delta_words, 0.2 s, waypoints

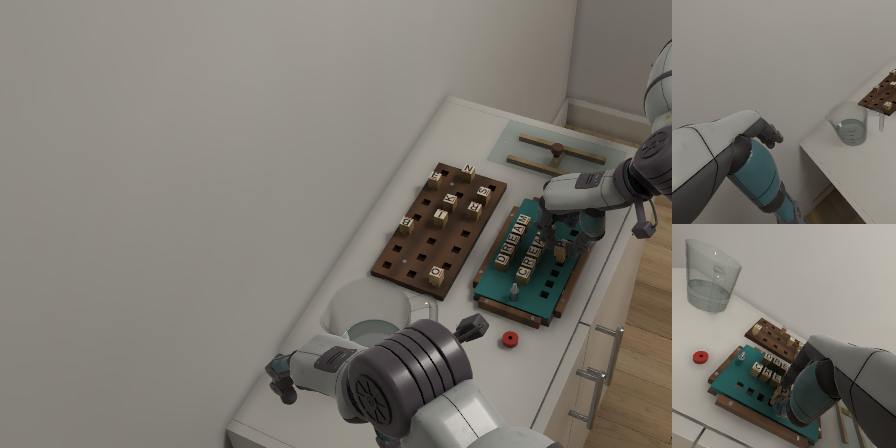R 249 1173 951, -7 100 3, -86 -7 51, 4, tips 21 40 153, 24 74 155, 9 56 79. L -77 935 527, -1 100 -1, 76 0 -65, 119, tips 22 14 152, 30 -130 154, 6 -130 154. Camera 1242, -7 75 65, 100 9 0

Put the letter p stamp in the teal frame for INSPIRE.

R down 3 near 1 tipaway 0 close 4t501508498i501492498m500500500 L right 0 tipaway 0
